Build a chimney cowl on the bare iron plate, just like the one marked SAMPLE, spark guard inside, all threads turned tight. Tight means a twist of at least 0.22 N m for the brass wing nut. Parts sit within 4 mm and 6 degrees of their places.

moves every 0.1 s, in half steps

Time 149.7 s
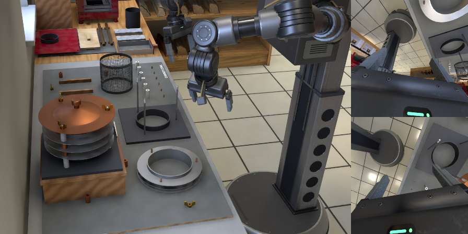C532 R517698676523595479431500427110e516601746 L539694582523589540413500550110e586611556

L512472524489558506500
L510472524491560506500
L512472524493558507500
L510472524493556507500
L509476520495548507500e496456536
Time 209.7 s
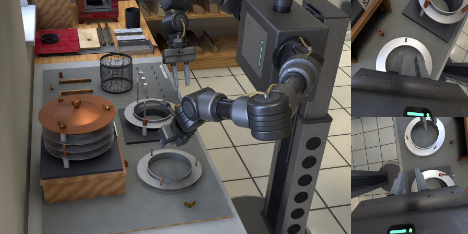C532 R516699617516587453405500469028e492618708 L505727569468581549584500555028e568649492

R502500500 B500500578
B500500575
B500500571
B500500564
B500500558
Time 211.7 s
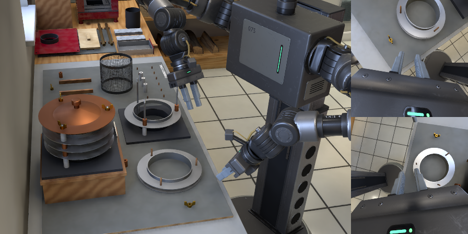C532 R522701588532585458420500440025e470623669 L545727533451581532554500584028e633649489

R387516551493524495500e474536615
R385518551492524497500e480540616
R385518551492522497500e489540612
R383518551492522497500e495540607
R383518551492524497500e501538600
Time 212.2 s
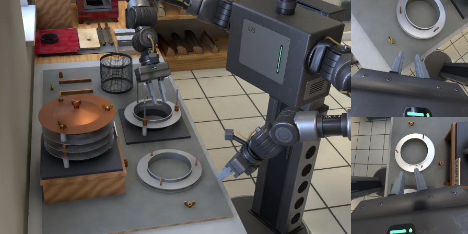C532 R493706601526580446410500457025e465633698 L545727533451581532554500584028e633650489

R383518551490524496500e506536590
R385518551490524496500
R382518548490524498500
R383520542492522499500
R381524530492524499500
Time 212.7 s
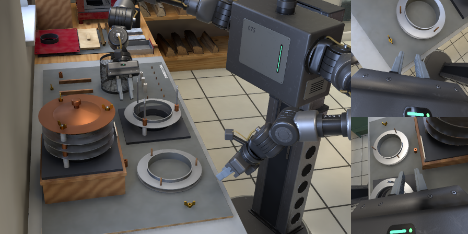C532 R464710613516575436403500476025e468642717 L545727533451581532554500584028e633649489

R379526517492524499500
R380532501492524499500
R381534485492524501500
R384538469492522501500e483526448
R386540456494522501500
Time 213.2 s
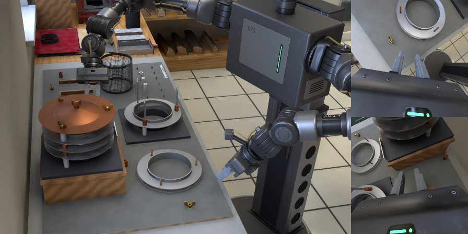C532 R434718613504570429400501495025e465650713 L545727533451581532554500584028e633649489

R389542448494522501500
R392542443493522503500
R394542443493520503500
R398542444494520501500
R408546445494520501500
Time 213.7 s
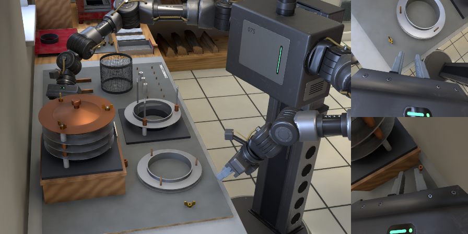C532 R406729600491566426401501513025e462661690 L545727533451581532554500584028e633650489

R424550446495518503500
R459552456497512504500
R491548468498506502500
R505530483
hold
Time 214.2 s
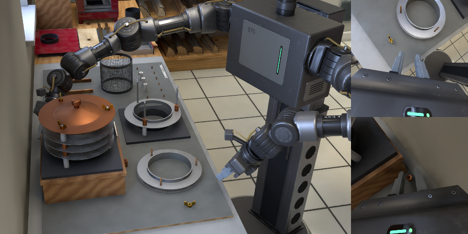C532 R397741592484564425402500521025e465674672 L545727533451581532554500584028e633650489

hold
hold
hold
R500500500
hold
R500500498
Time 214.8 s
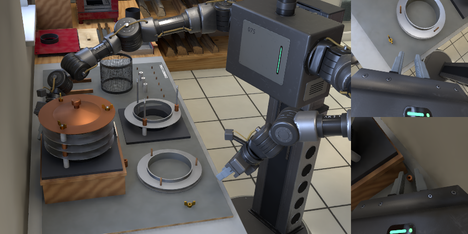C532 R397741591484564425402500521025e465674672 L545727533451581532554500584028e633650489

hold
hold
hold
hold
R504512499
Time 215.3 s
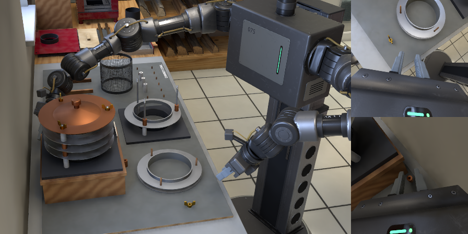C532 R397741591484564425402500521025e465674672 L545727533451581532554500584028e633650489

R509524497
R507532497
R502530498
R502522500
R500508500
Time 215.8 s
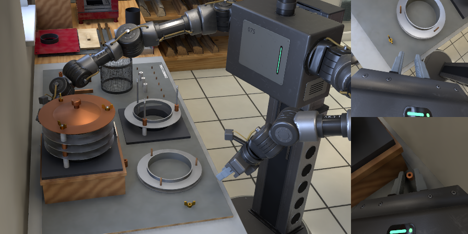C532 R398747591484564425402500521025e466679670 L545727533451581532554500584028e633650489

hold
hold
hold
R500500500500500500475
hold
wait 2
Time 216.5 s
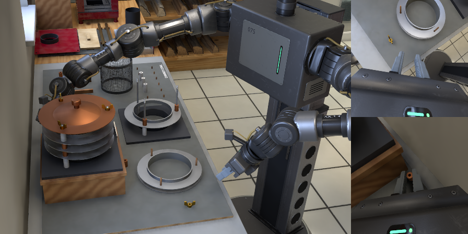C532 R398747591484564425402500521015e466679669 L545727533451581532554500584028e633650489

hold
hold
R497488504
R492466509
R496440522500498500500
R507422540500492500500
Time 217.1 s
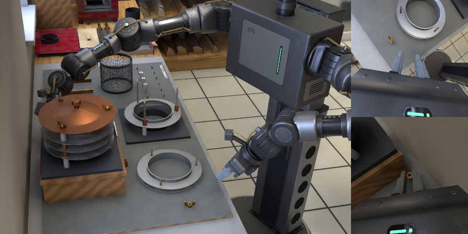C532 R397740593484564425402500520015e464674673 L544727533451581532554500584028e634650489

R530420558500482500500
R561434572500474498500
R582450579500468498500
R591458583500466498500
R593458581500464498500
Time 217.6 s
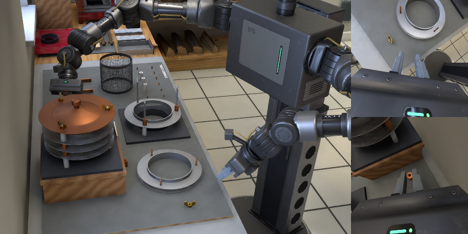C532 R414725611501564423400499498015e462659700 L544727533451581532554500584028e634650489

R593460581500464498500
R593460581500464498500e522456583
R593460581500464498500e524452581
R593458581500464498500e527460576
R593460581500464498500e530474574
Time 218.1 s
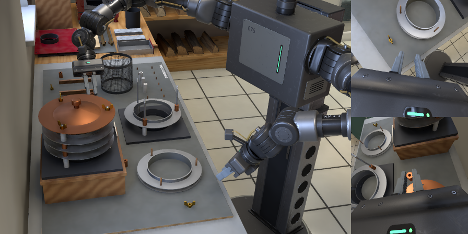C532 R437715631524564427405499469015e468648721 L545727533451581532554500584028e633649489

R591460581500466498500e532482571
R591460581500466498500e533488565
R591458581500464498500e532490560
R593458581500464498500e533492555
R585464574500466498500
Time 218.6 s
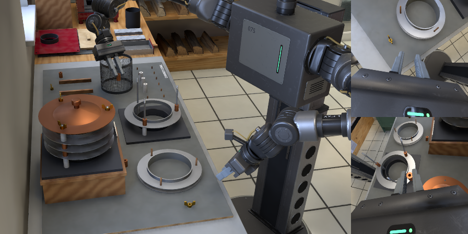C532 R459705651543564436418499443015e477645738 L545727533451581532554500584028e633649489

R574474566502470498500
R556490550502478498500
R537510533500486500500
R519518518500492500500e503516507
R509514508
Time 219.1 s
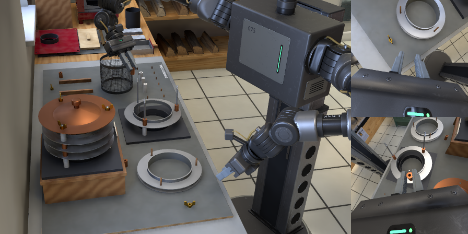C532 R470705661552564443426500432015e481646745 L545727533451581532554500584028e633649489

hold
hold
hold
R510500490
R520502481
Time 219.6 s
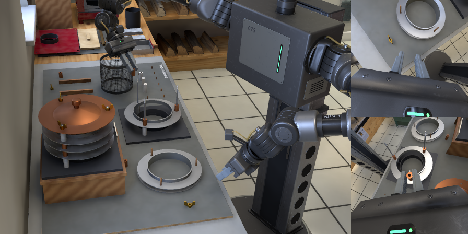C532 R471705660552565444426500432015e481647745 L545727533451581532554500584028e633649489

R525502476
R522502478
R515502484
hold
R502506500
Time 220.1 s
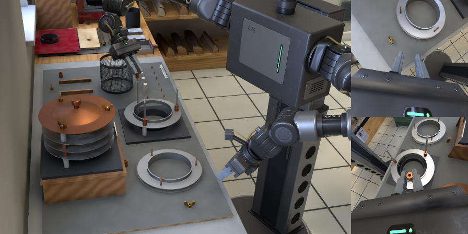C532 R475706656552565444426500432015e481648745 L545727533451581532554500584028e633649489

R500512502
R500512500
hold
hold
hold
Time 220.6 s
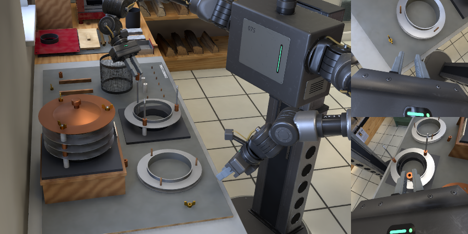C532 R475708656552565444426500432015e481648744 L545727533451581532554500584028e633649489

R502520500
R502546500
R500570500
R500582500
R500586500500500500500
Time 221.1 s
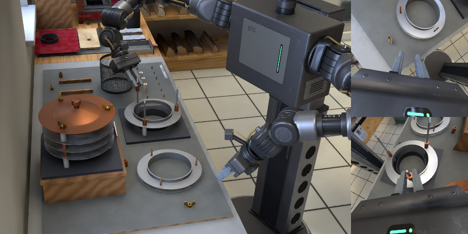C532 R475722656552564444427500432015e479652742 L545727533451581532554500584028e633649489

R500580500
R500564500
R502546500e492506486
R500524500e496498489
R500506500500500500513e496498497
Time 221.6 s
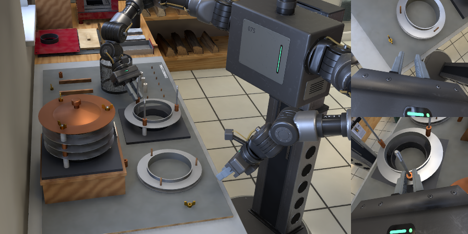C532 R475734656552564444427500432015e476655739 L545727533451581532554500584028e633649489

Re500502500
hold
hold
hold
hold
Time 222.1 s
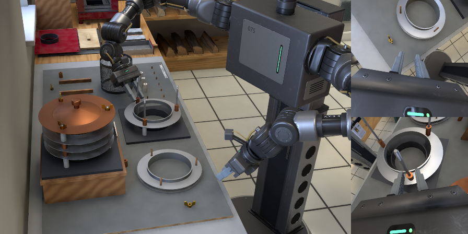C532 R475734656552564444427500432028e476655738 L545727533451581532554500584028e633649489

hold
R490482510
R480460521e511496516
R475440526
R479428525500500500496
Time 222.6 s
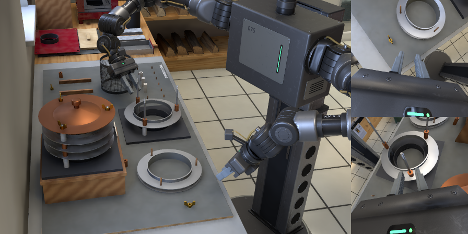C532 R471726660552564444426500432028e478654741 L545727533451581532554500584028e633649489

R485406518
R491390506
R498378489504500503500
R505376470505500505500
R514390442511502508500
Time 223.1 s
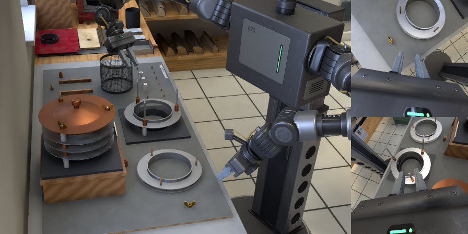C532 R470698658549567445426499433024e481647744 L545727533451581532554500584028e633649489

R519410416516504511500e476442451
R523438392520506516500e468436427
R523464382521506518500
R526482377521506518500
R526492373521508520500
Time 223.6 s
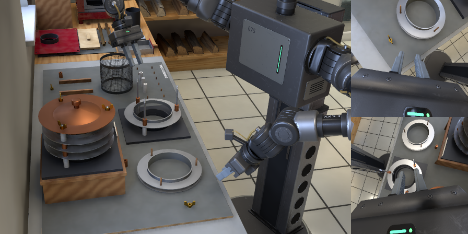C532 R476686630536582456423501437024e473632725 L545727533451581532554500584028e633649489

R526500373523508520500
R526504373523508518500e485440343
R524514372523508518500
R524524374523508518500
R523542380521506518500
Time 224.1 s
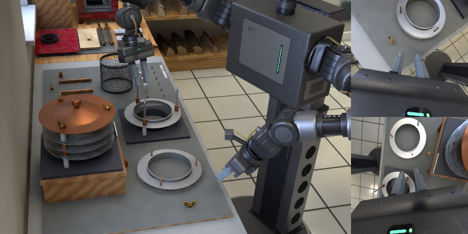C532 R482689599520594473419501442024e470619685 L545727533451581532554500584028e633649489

R522556388522506516500
R520574398520506516500
R519586404518506515500
R515598415516506513500
R513606425514506511500
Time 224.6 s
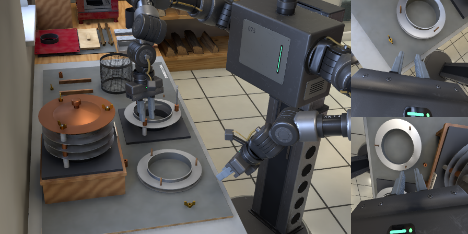C532 R487709575508599488416501446024e479623646 L545727533451581532554500584028e633649489

R512612431512504510500
R512612433512504510500
R511610437513504508500
R510604445511502508500
R505588462507502507500
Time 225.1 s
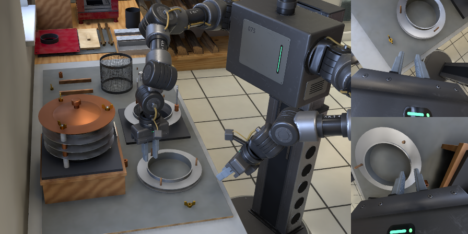C532 R490736559501600499414501448024e493642619 L545727533451581532554500584028e633649489

R501566480
R497536495
hold
R498502502
hold
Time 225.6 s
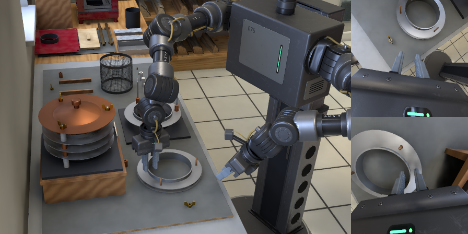C532 R490742558500600500414500449024e497649615 L545727533451581532554500584028e633649489

hold
R498512500
R498526502
R500532502
R502528502
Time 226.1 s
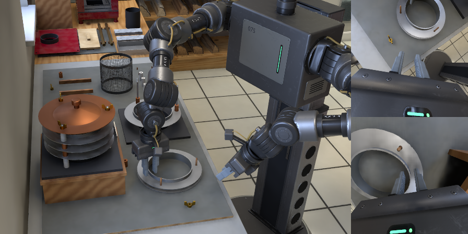C532 R490747558500600500414500449024e497652614 L545727533451581532554500584028e633649489

R502516502
R500508502500500500476
hold
hold
R502502500
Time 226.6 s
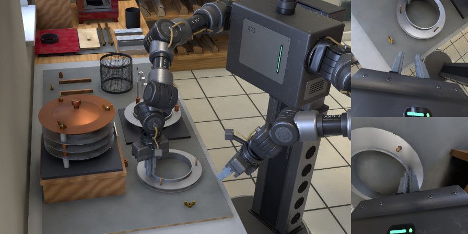C532 R490748558500600500414500449003e497653614 L545727533451581532554500584028e633649489

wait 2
R502500500
R502490500
R502478500
R500468500
R500464502
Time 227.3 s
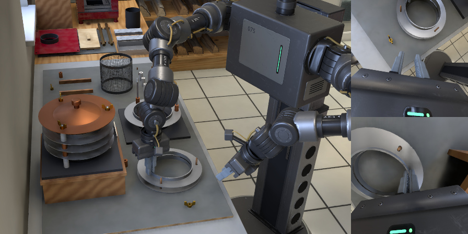C532 R490746558499600499414499449003e496651615 L544727533451581532554500584028e633649489

R500460502
R500456502
R502444500
R501428504
R497408518502500498500
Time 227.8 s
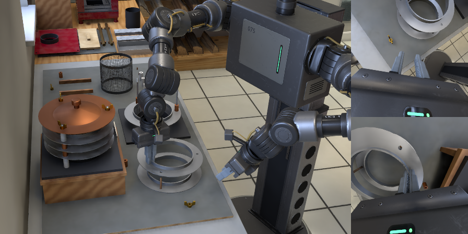C532 R490733558499600499414499449003e496642617 L544727533451581532554500584028e633649489

R490396535
R480394555
R473398572
R468410588503500496500e459426584
R464424599e457436594
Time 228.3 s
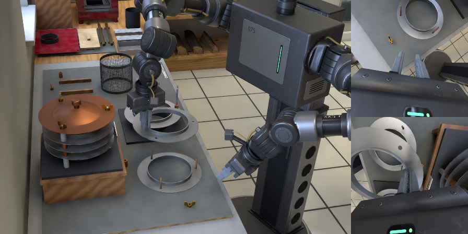C532 R485709572499600500414499449003e488623632 L544727533451581532554500584028e633649489

R463452609e451456603
R457474616503500496500e448474609
R454490624503500494500e450486613
R454496624e456494612
R461502609e466500600
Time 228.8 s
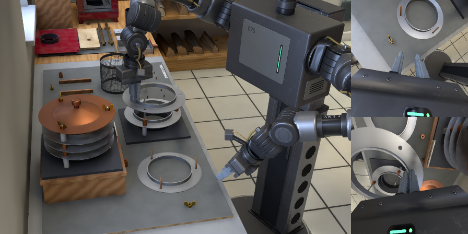C532 R474702600501600500414501448003e476616660 L544727533451581532554500584028e633649489

R470508590e476504581
R481520560e481512549
R490528533e488514522
R496522511
R499508504503500496500
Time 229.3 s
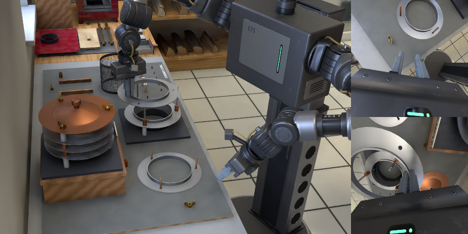C532 R469707614501600501414501448003e471619672 L544727533451581532554500584028e633649489

R502498500
hold
hold
hold
R505500519
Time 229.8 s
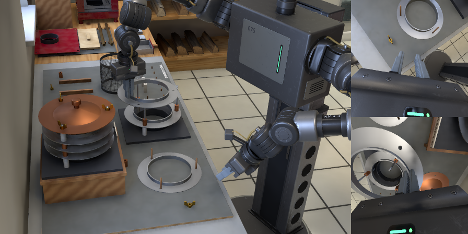C532 R469708614502600501414502448003e471619671 L544727533451581532554500584028e633649489

R510502538
R515504553
R517504556503500496500
R515504555503498496500
R514504549
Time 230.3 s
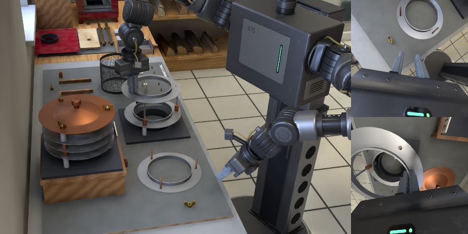C532 R472709625502600501415502448003e470620682 L544727533451581532554500584028e633649489

R512504539
R508504526
hold
R503500505
R502504500
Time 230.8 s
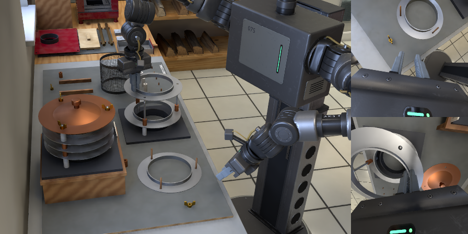C532 R473711631502600501415502448003e469621687 L544727533451581532554500584028e633649489

R502510500
hold
R502502502
hold
R502498500
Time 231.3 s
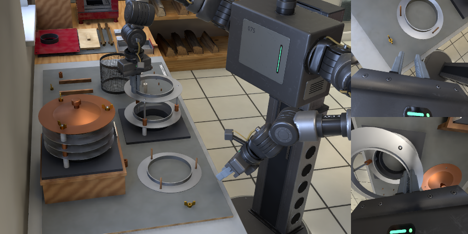C532 R474712631502600502415502448003e469622687 L544727533451581532554500584028e633649489

hold
hold
R500522500
R500550500
R502574502
R502582500
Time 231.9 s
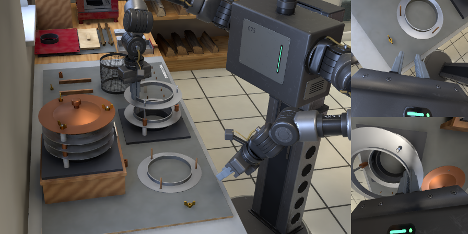C532 R473721631502600502415502448003e466628685 L545727533451581532554500584028e633649489

R502570500e489540484
R502548500
R502522500
R502510502500500500514
hold
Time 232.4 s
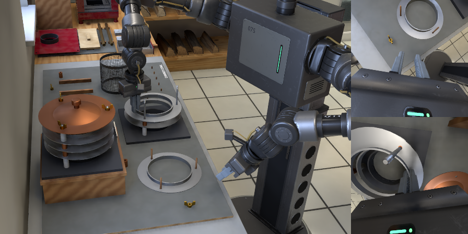C532 R473733631502600501415502448003e465634683 L545727533451581532554500584028e633649489

hold
hold
hold
hold
R500478500 L477502514500496500506
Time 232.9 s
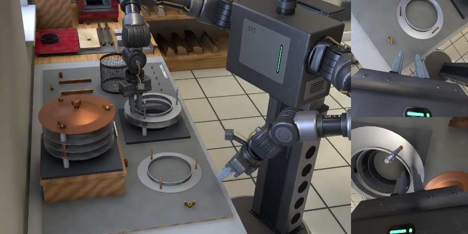C532 R474733631502600501415502448017e465635683 L545727533451581532554500584028e633649489

R497454504500502500500 L452504528500494502500
R482442519498508498500 L423506547502490502500
R465450538494518497517 L402508560502486502500
R440472563490530496500 L388510570502484502500e365504527
R425498582489538496500 L384508571499482504500
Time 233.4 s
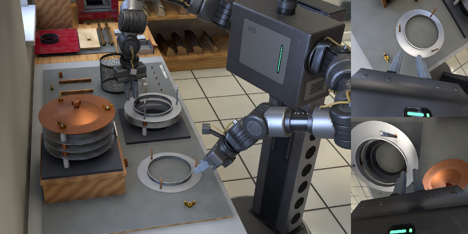C532 R467722638503600498409502458024e466630696 L525729545447580528546499589034e610651492

R415512593487542496500 L384508571499482504500
R414516595487544496500 L384510571501482504500
R414514595486544498500 L386510569501482504500
R415514593488544500500 L386510569501482504500e381514575
R412514594487544502500 L384510569499482504500e385510585
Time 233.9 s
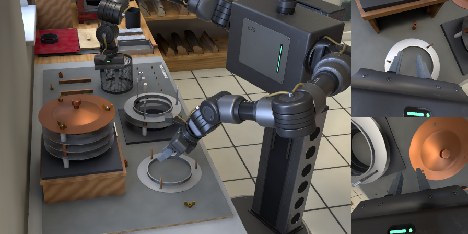C532 R446725661503599484400502494034e470639724 L496731562441578521532499595034e579655507

R412516594485544503500 L385510567499484504500e395512589
R412516596485544503500 L392518558499486504500
R414514595487544504500 L407528543499488504500
R415512593489546506500 L432540518
R415514591488544508500 L455542500500496502500
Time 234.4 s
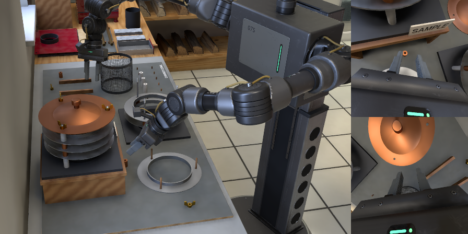C532 R424729685493596473405502532034e477647739 L471737575438577514522500598034e558661526

R415514591488544508500 L479530492
R413514592488544508500 L493512495
R411514592488546510500
R412514594490546510500
R413514590492544513500 L500500498
